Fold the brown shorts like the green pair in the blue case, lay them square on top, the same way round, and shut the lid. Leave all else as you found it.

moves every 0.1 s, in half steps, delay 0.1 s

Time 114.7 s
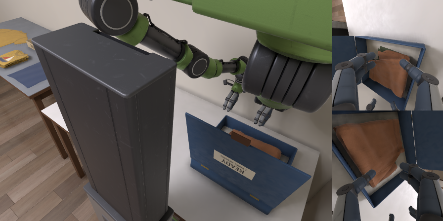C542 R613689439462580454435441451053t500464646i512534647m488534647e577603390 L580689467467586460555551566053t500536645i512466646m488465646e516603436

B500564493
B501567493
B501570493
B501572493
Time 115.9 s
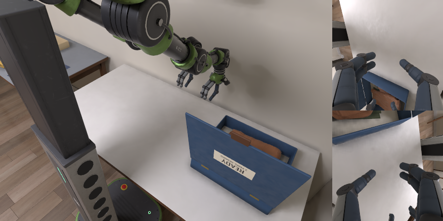C542 R554689489460580456432442455053t500464646i512534647m488534647e515603441 L522689518465586462559551562053t500536645i512466646m488465646e457603491

B500554495
B500548495
B501543495
B501537496
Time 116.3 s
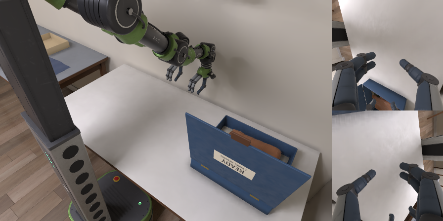C542 R539689502459580456432442456053t500464646i512534647m488534647e500603454 L508689532465586463560551561053t500536645i512466646m488465646e443603505

B500531497
B500525498
B500518498
B500511499
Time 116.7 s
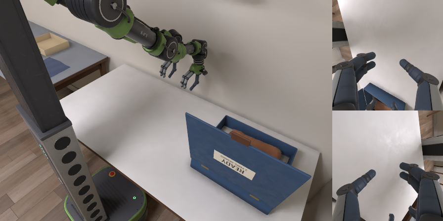C542 R531689510459580457431442457053t500464646i512534647m488534647e493603461 L500689540464586463560551561053t500536645i512466646m488465646e436603513

hold
hold
hold
hold
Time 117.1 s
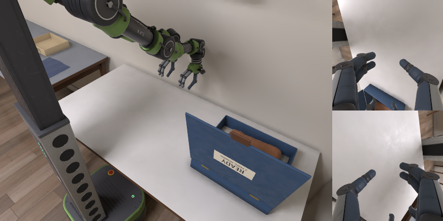C542 R530689511459580457431441457053t500464646i512534647m488534647e492603462 L499689541464586463560551561053t500536645i512466646m488465646e435603513

hold
hold
Rt500501500i500499500m500499500
R499496494502504500500t500503500i500498500m500498500 L488498500502498498500
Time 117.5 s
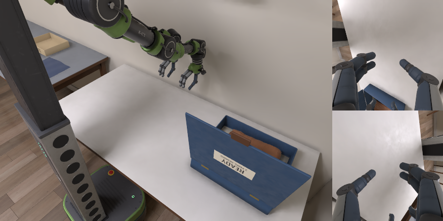C542 R530689510459580457431441457053t500465646i512534647m488534647e492603462 L499689541464586463560551561053t500536645i512466646m488465646e435603513

R504498489504510501500t500506499i500495499m500495499 L482500502505498497500
R510500481506520501500t500501500i500499500m500499500 L474502503507496494500
R516500476509528502500t500499500 L469502507509496494500
R519500472511536502500 L465502507509494494500
